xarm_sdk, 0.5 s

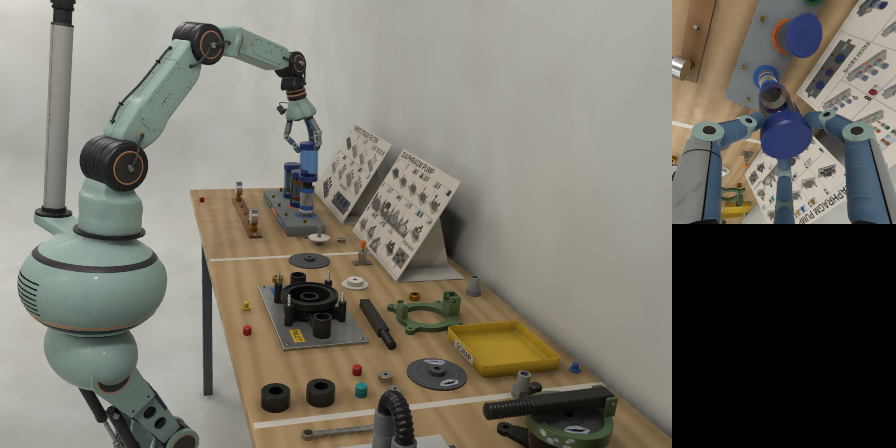R 628 34 259, 22 -13 -97, 85 -46 26, 52, tips 0 -32 146, 30 18 146, -30 18 146. Base. Camera -720 -1447 641, 68 67 -30, 72 -70 5
arm.set_servo_cartesian([628.4, 34.0, 259.2, 165.2, 0.4, 61.5])
arm.set_gripper_position(310)
arm.move_thumb(0.0, -32.3, 146.1)
arm.move_index(29.6, 17.7, 146.2)
arm.move_middle(-29.8, 18.1, 146.1)
base.move(0.0, 0.0, 0.0)

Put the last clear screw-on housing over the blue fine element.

arm.set_servo_cartesian([628.1, 35.4, 232.9, 166.0, 0.2, 61.5])
arm.set_gripper_position(221)
arm.move_thumb(0.0, -11.6, 138.2)
arm.move_index(1.5, 3.6, 133.2)
arm.move_middle(-1.2, 4.6, 134.1)
base.move(0.0, -0.2, 0.0)
